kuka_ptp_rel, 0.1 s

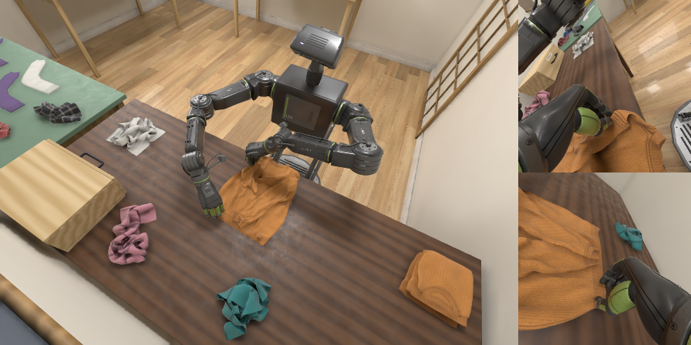R joints 88 32 -87 66 107 -56 -31, 618 -113 32, 2 5 -100, 50 86 5, 27, tips 15 26 124, 21 67 125, 4 68 125, -13 68 122, -27 70 109. L joints 109 18 -105 116 87 -38 25, 340 -97 49, 0 -3 -100, -19 98 -3, 0, tips 15 -38 124, 21 -52 126, 3 -49 125, -13 -47 122, -28 -49 109. Torso joints 245. Base. Camera 910 191 886, -51 -23 -83, -48 88 5

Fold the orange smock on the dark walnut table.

R: PTP_REL {A1 -0.34, A2 0.17, A3 -0.05, A4 0.31, A5 -0.33, A6 0.45, A7 -0.01}
